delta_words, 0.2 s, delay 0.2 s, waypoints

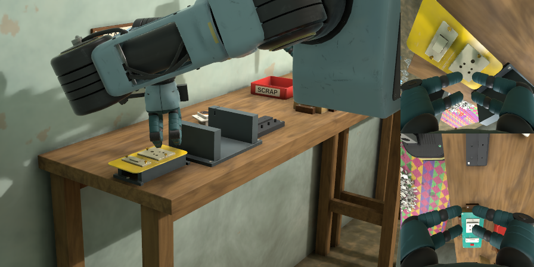R 261 291 1483, 0 100 0, -79 0 62, 14, tips 19 -15 109, 19 15 109, -19 15 109, -19 -15 110. L -59 390 1119, 11 99 0, 0 0 100, 13, tips 19 15 109, 19 -14 109, -19 -14 109, -19 15 109. Base. Camera 434, 0 31 95, 100 0 0

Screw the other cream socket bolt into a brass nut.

R right 0 tipaway 0 close 1t500500500i500500500m500500500r500500500 L left 20 away 25 ccw 64 open 1t500500500i500500500m500500500r500500500 B500499500
